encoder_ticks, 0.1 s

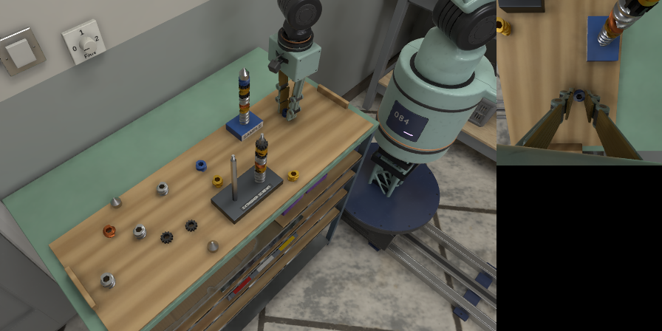R joints 28 28 137 0 16 -20, 480 -244 37, -1 0 -100, -14 -99 0, 28. Torso joints 86. Camera 1145 269 858, -42 -43 -80, -72 69 0
2371,2366,3601,2045,2229,1821,28,86

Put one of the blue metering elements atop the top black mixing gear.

2366,2342,3591,2046,2263,1825,21,86
